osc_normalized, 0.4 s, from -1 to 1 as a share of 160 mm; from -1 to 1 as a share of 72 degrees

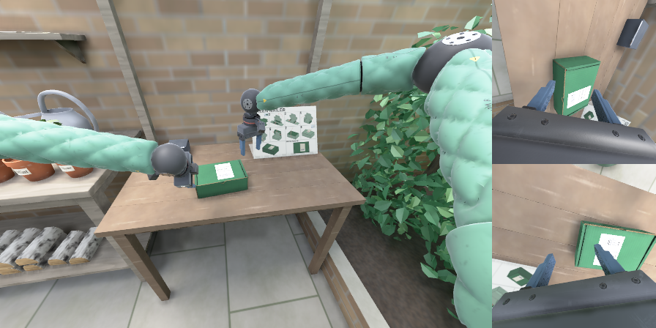R 804 -132 1000, 0 1 -100, -48 88 1, 75. L 694 115 968, 63 -8 -77, 77 -2 63, 70. Base. Head -9 34. Camera 151 -13 1384, 81 -12 -57, -15 -99 0

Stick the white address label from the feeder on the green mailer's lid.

[0.047, -0.222, 0.171, 0.000, 0.000, 0.092, -0.45, 0.001, 0.330, 0.228, 0.002, 0.094, -0.038, -0.45, 0.000, 0.000, 0.000, 0.000, 0.000]
